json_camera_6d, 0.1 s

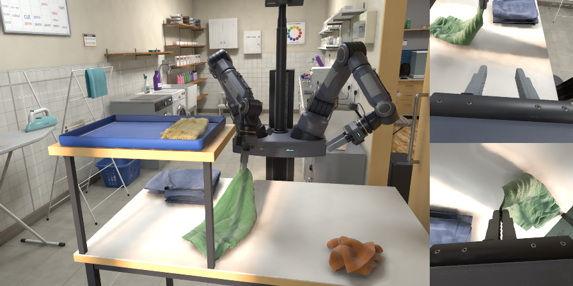R 108 89 1294, -11 99 6, 24 9 -97, 3. L 431 12 1281, -78 53 33, 22 -26 94, 48. Base. Camera 1415, -3 -96 -27
{"right": {"position": [0.108, 0.089, 1.294], "rotation": [0.964, 0.097, 0.248, 0.240, 0.087, -0.967], "gripper": 0.003}, "left": {"position": [0.431, 0.012, 1.281], "rotation": [-0.582, -0.809, -0.087, 0.222, -0.261, 0.939], "gripper": 0.048}, "base": [0.000, 0.000, 0.000]}

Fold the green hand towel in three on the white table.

{"right": {"position": [0.125, 0.056, 1.298], "rotation": [0.986, 0.039, 0.163, 0.159, 0.085, -0.983], "gripper": 0.004}, "left": {"position": [0.432, 0.012, 1.281], "rotation": [-0.582, -0.808, -0.087, 0.222, -0.261, 0.939], "gripper": 0.048}, "base": [0.000, 0.000, 0.000]}
